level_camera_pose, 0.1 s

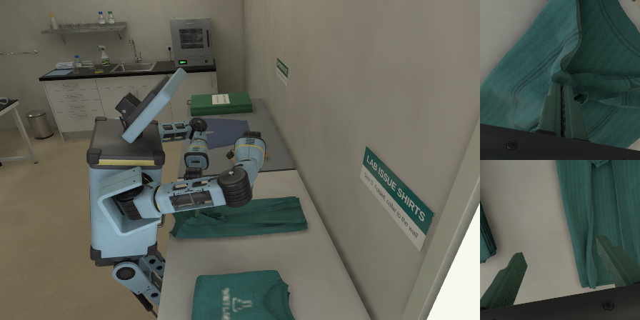R 14 739 1073, -7 100 -3, -10 2 99, 81. L -240 960 1155, -3 99 -14, -51 10 85, 2. Base. Camera 1042, -2 50 87, 100 3 0
R503685518493600497490502599081 L440740539497599486449510585002 B500500500

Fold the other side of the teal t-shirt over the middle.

L440740539497599486449510585000
